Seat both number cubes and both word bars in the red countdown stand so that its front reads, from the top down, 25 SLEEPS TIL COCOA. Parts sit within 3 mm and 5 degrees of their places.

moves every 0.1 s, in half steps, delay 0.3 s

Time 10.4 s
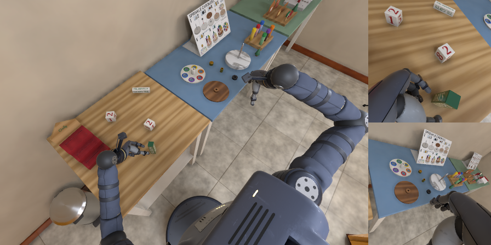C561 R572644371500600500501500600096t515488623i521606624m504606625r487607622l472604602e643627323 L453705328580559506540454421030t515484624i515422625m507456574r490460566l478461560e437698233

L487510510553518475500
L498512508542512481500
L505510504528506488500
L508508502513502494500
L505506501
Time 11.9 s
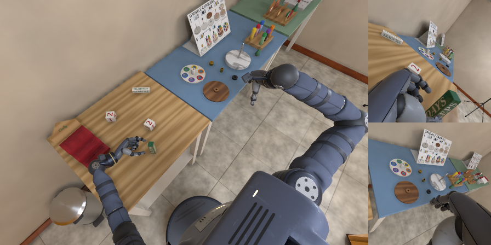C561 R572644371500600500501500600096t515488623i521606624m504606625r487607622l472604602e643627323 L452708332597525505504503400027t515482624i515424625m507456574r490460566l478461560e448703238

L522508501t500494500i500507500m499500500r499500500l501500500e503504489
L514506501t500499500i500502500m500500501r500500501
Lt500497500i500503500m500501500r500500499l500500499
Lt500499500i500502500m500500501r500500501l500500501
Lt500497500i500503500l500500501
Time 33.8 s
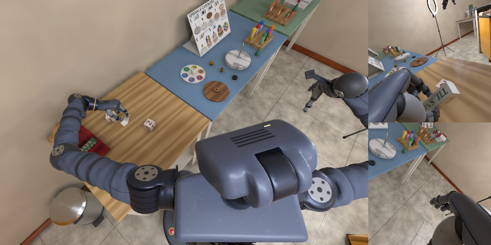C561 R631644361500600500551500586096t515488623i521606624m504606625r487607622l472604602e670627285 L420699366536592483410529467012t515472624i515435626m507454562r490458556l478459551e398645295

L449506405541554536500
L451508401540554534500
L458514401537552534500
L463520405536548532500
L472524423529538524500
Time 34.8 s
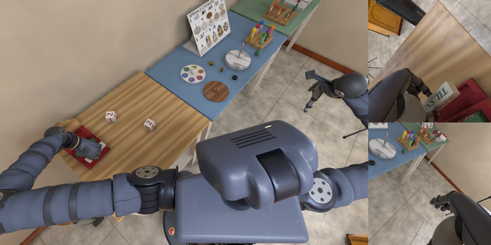C561 R631644361500600500551500586096t515488623i521606624m504606625r487607622l472604602e670627285 L394707322485590542421464550012t515472624i515435626m507454562r490458556l478459551e398611254

hold
hold
L493506507502502496500
L485514514503504493500
L487516510502504496500
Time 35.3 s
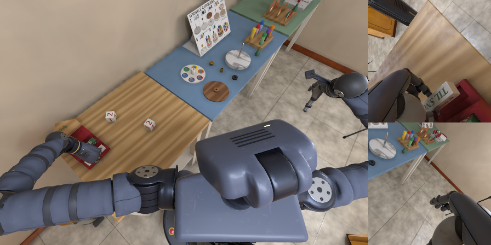C561 R631644361500600500551500586096t515488623i521606624m504606625r487607622l472604602e670627285 L394709321486590542421464550012t515472624i515435626m507454562r490458556l478459551e397611254

L493516504
L498512501
L499508498t500492498r500499500
L497506495
L496504493
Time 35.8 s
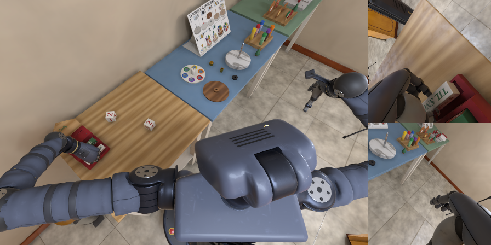C561 R631644361500600500551500586096t515488623i521606624m504606625r487607622l472604602e670627285 L391713324490589544422465551012t515472624i515435626m507454562r490458556l478459551e396615257

L497502495498500501500
L499502498495500503500
L502502499493500504500
L503504501493500504500
L503502501
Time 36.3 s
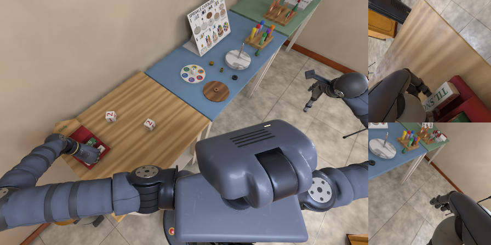C561 R631644361500600500551500586096t515488623i521606624m504606625r487607622l472604602e670627285 L391714323489589543422465552012t515472624i515435626m507454562r490457556l478459551e396615258

L504502500496500498500
L503502501495500491500
L499502503494500490500
hold
hold
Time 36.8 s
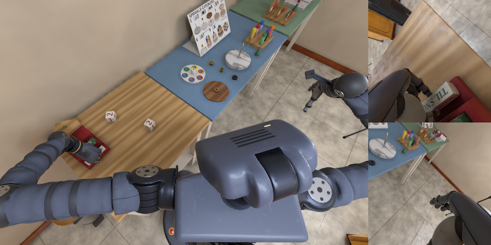C561 R631644361500600500551500586096t515488623i521606624m504606625r487607622l472604602e670627285 L391715323488591539422467553012t515473624i515436625m507455562r490457556l478459551e395616260

L503500501
hold
L501500502501500497500t500494499i501506498
L503500501t500498500i500502500
L503500498500500500500t500501500i500499500
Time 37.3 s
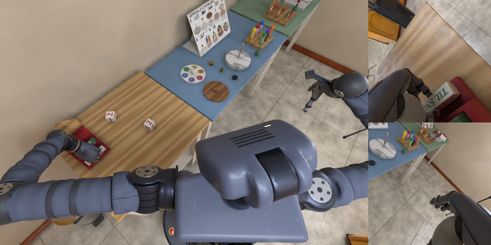C561 R631644361500600500551500586096t515488623i521606624m504606625r487607622l472604602e670627285 L391715323491593537421471554013t515473624i515436625m507455562r490457556l478459551e395617261

Lt500502500i500498500
Lt500502500i500496500
Lt500503500i500495500
hold
hold
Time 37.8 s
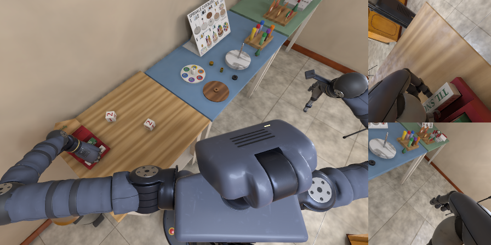C561 R631644361500600500551500586096t515488623i521606624m504606625r487607622l472604602e670627285 L392715323492593537421472554016t515476625i515435625m507455562r490457556l478459551e395617260

hold
hold
L502492499
L504482500500498500500
L513472506496492498500
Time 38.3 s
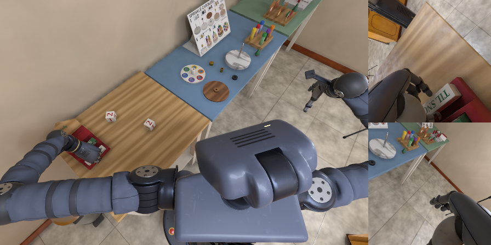C561 R631644361500600500551500586096t515488623i521606624m504606625r487607622l472604602e670627285 L392715323492593537421472554021t515479625i515430625m507455562r490457556l478459551e395617260

L523468519490484495500t500503500i500495500m500501502r500501502l500501501
L536472536479470489500t500512500i500487500m500501506r500502503l500501503
L551482553470458486500t500514500i500484500r500503504l501502506
L559490569463446482500m500500506r500501506
L564496578459440478500m500500505
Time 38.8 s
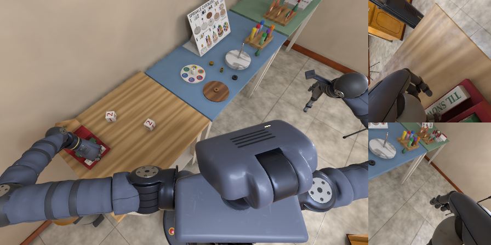C561 R631644361500600500551500586096t515488623i521606624m504606625r487607622l472604602e670627285 L396708325492595531415477548024t515480625i515427625m507455564r490458557l478459551e395618262

L567498579459438478500m500501505r500500504l500500502
L567498579459436478500l500500502
L566496577459436478500r500500502
L565498575459436478500l500500502e512542558
L565500575460436480500e514534550
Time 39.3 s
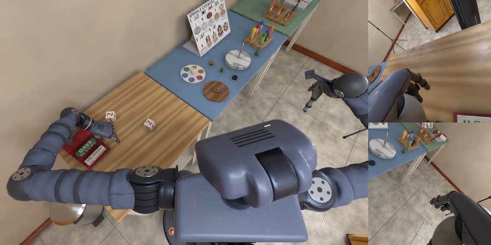C561 R631644361500600500551500586096t515488623i521606624m504606625r487607622l472604602e670627285 L413707343504600492400504500043t515493624i515413625m507456573r490460564l479461558e394636280

L565500575460438480500e515532544
L564502571459438478500
L561504568460440480500
L553508556467448485500
L545512538477460489500
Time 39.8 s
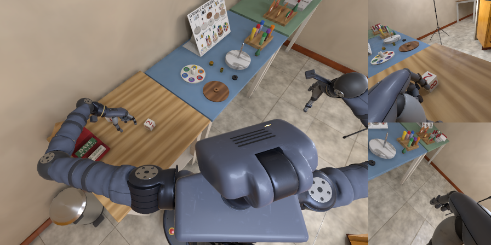C561 R631644361500600500551500586096t515488623i521606624m504606625r487607622l472604602e670627285 L433706364537586466421511440043t515493624i515413625m507457574r490459566l478461560e398647294

L530516519486474492500
L519514507492488495500
L507508503497496499500
L500502500
hold
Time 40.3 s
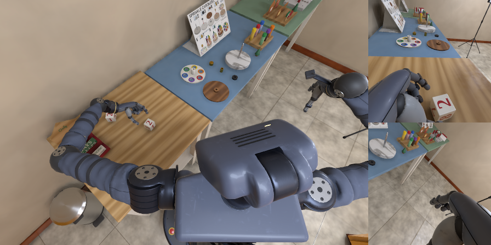C561 R631644361500600500551500586096t515488623i521606624m504606625r487607622l472604602e670627285 L446708375561571464449500414043t515493624i515413625m507457574r490459566l478461560e400651298

hold
L501508497
L504516495t500497500i500503500
L510524494i500504500l501500499
L515530491502498499500t500498500i500503500l501500500
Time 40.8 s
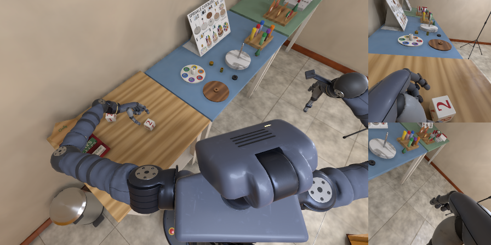C561 R631644361500600500551500586096t515488623i521606624m504606625r487607622l472604602e670627285 L446708375561571464450500414043t515493624i515413625m507457574r490459566l478461560e400651298

L517530490
L516526488500500500500t500494500i500506500m500500499r500500499l500500499
L514520492i500507500m500500501r500501500l499500500
L510514494t500490500i500505500l500500501
Lt500497500i500505500r500500501l500500501
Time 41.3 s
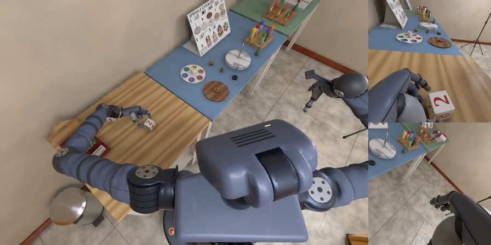C561 R631644361500600500551500586096t515488623i521606624m504606625r487607622l472604602e670627285 L450716373561571465450500413037t515489625i515418625m507457574r490459566l479461559e401653297

Lt500497500i500504500
Lt500501500i500501500
Lt500495499i500504499m500500499r500500499l500500499
Lt501490498i501509498m500500497r500500497l501500497
Lt501487498i501512498
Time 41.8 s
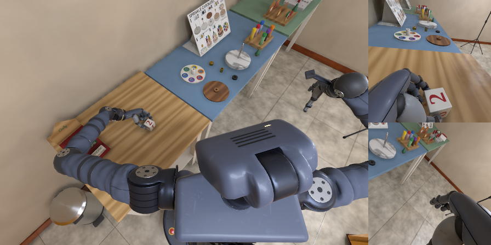C561 R631644361500600500551500586096t515488623i521606624m504606625r487607622l472604602e670627285 L452718372561571465450500413027t515483625i515425626m507457575r490460566l478461560e401654297

L500498500m500500497r500500497l501499497
L500492500t501487498i501513498m500500497r500500497l501500497
L499482498m500500497r500500497l500500498
L489470493504500507500m500500497r500500497l500500498
L472458484508500514500m500500497r500500497l500500498
L450448472514502522500
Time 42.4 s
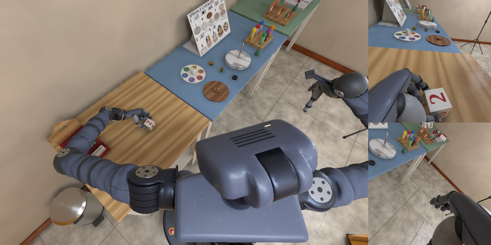C561 R631644361500600500551500586096t515488623i521606624m504606625r487607622l472604602e670627285 L452717372561571465450500413025t515481624i515426625m507457570r490460562l479461555e400653296

L432446462522502531500m500500497r500499498l500499498
L421446455526502538500
L413450450526502543500
L408456449527502544500m500499498r499499499l500499499
L407460447527502544500
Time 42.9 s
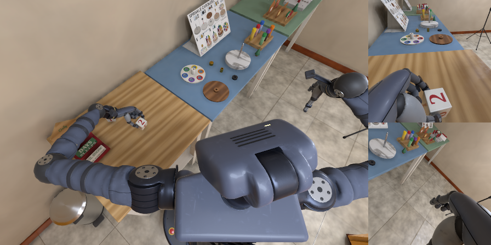C561 R631644361500600500551500586096t515488623i521606624m504606625r487607622l472604602e670627285 L438705365544586476449502414025t515481624i515426625m507457565r491460558l479460552e394637281

L407464444527502544500
L406468445528502546500m500499499r500499499l500499499
L407470447528502546500e526448416
L406472445528504546500
L404478446528504546500
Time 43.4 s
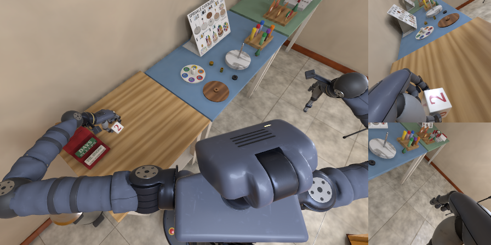C561 R631644361500600500551500586096t515488623i521606624m504606625r487607622l472604602e670627285 L411694352503600501447502415025t515481624i515426625m507455563r490459557l478459551e396615257

L404484446528502546500
L407490447529502543500
L411498451526502543500e528554419
L429510461521500534500
L450520472515500524500
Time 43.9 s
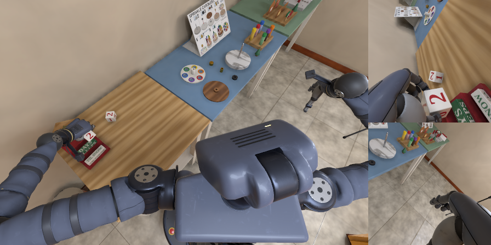C561 R631644361500600500551500586096t515488623i521606624m504606625r487607622l472604602e670627285 L383688338461588528444502417026t515481624i515426625m507455562r490458556l478458551e405612234

L474522485507502515500
L491518496
hold
hold
hold
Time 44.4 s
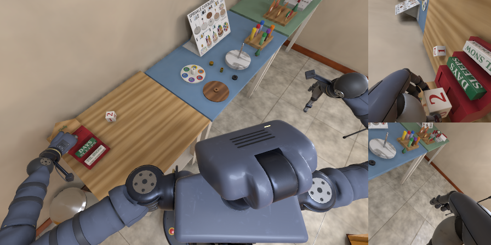C561 R631644361500600500551500586096t515488623i521606624m504606625r487607622l472604602e670627285 L368691330442571541443501418026t515481624i515426625m507455562r490458556l478458551e408625225

Lt500487498r500499500
L500502500503500501500
L497506507511500503500
L494508513519500505500
L495512510514500503500
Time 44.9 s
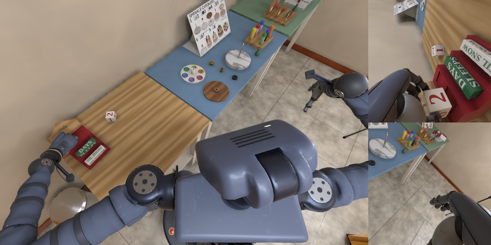C561 R631644361500600500551500586096t515488623i521606624m504606625r487607622l472604602e670627285 L368692330442571541443501418026t515481624i515426625m507455562r490457556l478458551e408626224

L498514504505500501500
L501512502
L501510502
L500508500
L501506497
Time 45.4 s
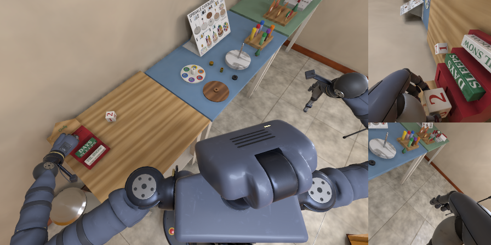C561 R631644361500600500551500586096t515488623i521606624m504606625r487607622l472604602e670627285 L367694333441565547443507418026t515481624i515426625m507455562r490457556l478458551e410637223

L500502493
L502500492
L501500495496500500500
L500502500490502499500
L498502504487500498500
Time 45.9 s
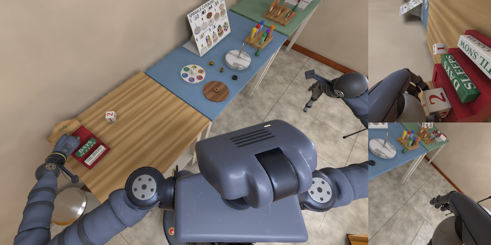C561 R631644361500600500551500586096t515488623i521606624m504606625r487607622l472604602e670627285 L367696332441565547443507418026t515481624i515426625m507455562r490457556l478458551e410638222

L499504505489500497500
L499504505492500498500
L499502505
L499502503500500500500
hold
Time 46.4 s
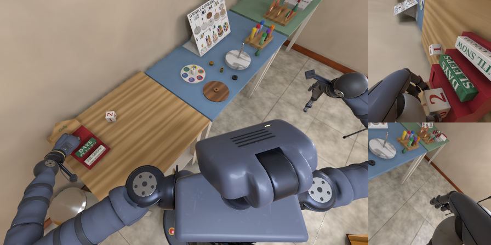C561 R631644361500600500551500586096t515488623i521606624m504606625r487607622l472604602e670627285 L367697332442570542442500418025t514481624i515426625m507455562r490457556l478458551e406630227

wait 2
Lt500494499i501507499
Lt501500500i501500500
Lt500501500i500498500
Lt500502500i500497500
Lt500503500i500497500
Lt500506500i500495500m500501503r500501502l500501501
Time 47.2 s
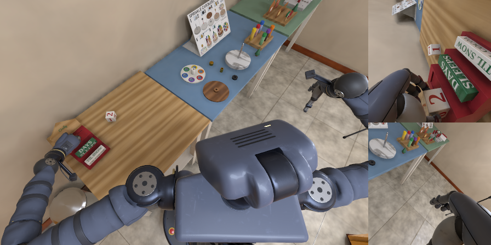C561 R631644361500600500551500586096t515488623i521606624m504606625r487607622l472604602e670627285 L367697333442570542442500418028t514483624i515424625m507455562r490457556l478458551e406630227

Lt501505500m500501506r500503503l501503503
Lr500502506l500502504
Lm500500506r500501504l500500505
Lm500500506l501501505
Lm500501505r500500502l501501504
Lr500500502
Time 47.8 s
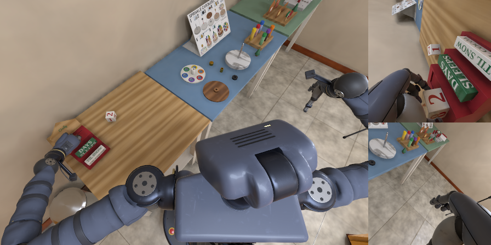C561 R631644361500600500551500586096t515488623i521606624m504606625r487607622l472604602e670627285 L367697333442570542442500418036t515488624i515419625m507456568r490460561l478460554e406630227

Lr500500502
Lr500500502l500500501
Lr500500502
L503496498
L507490496
L515484493502496499500
L529478494502490496500
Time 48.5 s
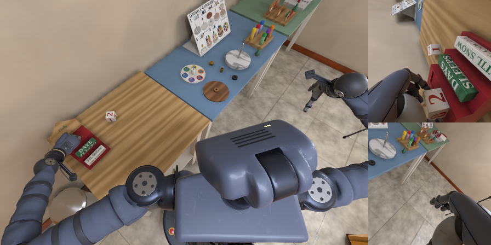C561 R631644361500600500551500586096t515488623i521606624m504606625r487607622l472604602e670627285 L367697333442570542442500418036t515489624i515419625m507457574r490460565l479461560e406629227

L540480497503484493500t500505500i500495500
L549486503506478491500
L553492510510474489500i500496500
L559498513511466487500
L564502517511458484500
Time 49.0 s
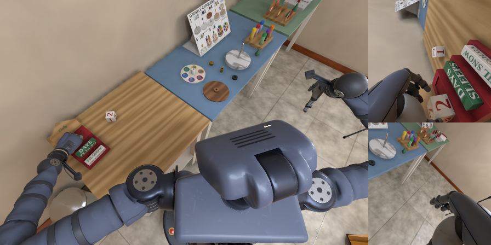C561 R631644361500600500551500586096t515488623i521606624m504606625r487607622l472604602e670627285 L374693331441571538450504413040t515491624i515416625m507457574r490460566l479461560e407612230

L568506524514448480500
L569508533516440476500
L563512541515434474500
L554512549517430473500
L543512556517428473500
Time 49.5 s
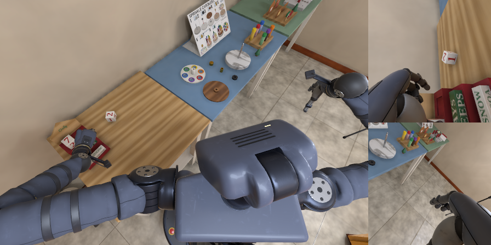C561 R631644361500600500551500586096t515488623i521606624m504606625r487607622l472604602e670627285 L392693336441578522490521403043t515493624i515413625m507457574r490460566l479461560e401602250

L533510562518428475500
L523508568519428474500
L513508574519430474500
L500508580519430474500
L487508586519430474500e524564593
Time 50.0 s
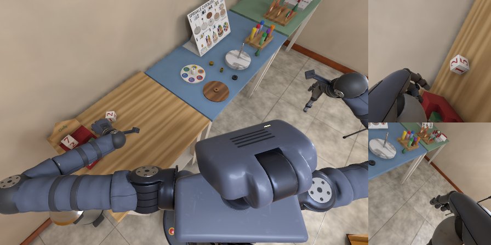C561 R631644361500600500551500586096t515488623i521606624m504606625r487607622l472604602e670627285 L406697352459591499564528428043t515493624i515413625m507457574r490460566l479461560e393631275

L473510589518430475500e530546592
L463512588516436476500e534540582
L462516575514448480500
L466520556512462485500
L478518532507478493500
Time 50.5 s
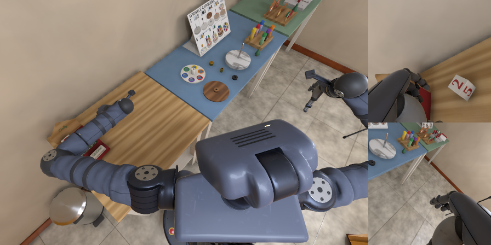C561 R631644361500600500551500586096t515488623i521606624m504606625r487607622l472604602e670627285 L403700373483598496597516482043t515493624i515413625m507457574r490460566l479461560e401648300

L489512516504490500500
L496506505503496501500
hold
hold
hold
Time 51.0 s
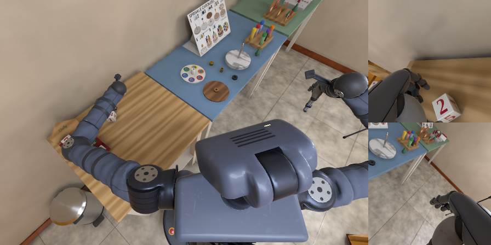C561 R631644361500600500551500586096t515488623i521606624m504606625r487607622l472604602e670627285 L398704384493600499599507509043t515493624i515413625m507457574r490460566l479461560e405653308

L498506501
L498516501t500499500
L499530498t500494500i500505500l500500499
L499540498t500496500i500503500l501500500
L497542499500502500500t500497500i500503500
